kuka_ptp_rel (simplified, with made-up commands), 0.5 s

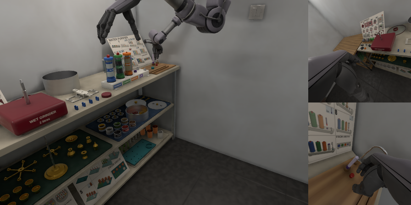R joints -36 38 82 8 -71 135, 92 -626 907, 0 1 -100, -55 -83 -1, 33, tips 15 23 124, 23 71 125, 5 71 125, -11 40 66, -27 37 60. L joints 19 3 107 3 -89 1, 553 285 1184, 0 0 -100, -100 0 0, 96, tips 15 12 123, 26 -105 124, 5 -106 125, -16 -106 122, -40 -102 103. Torso joints 716. Base. Camera 672 936 1252, -30 -85 -42, -94 35 -3

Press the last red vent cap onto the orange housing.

R: PTP_REL {A1 5.69, A2 -1.20, A3 -12.00, A4 2.14, A5 5.06, A6 -1.43}
R: GRIP(33.2)
L: PTP_REL {A1 -0.04, A2 -0.05, A3 0.02, A4 -0.03, A5 0.01, A6 0.00}
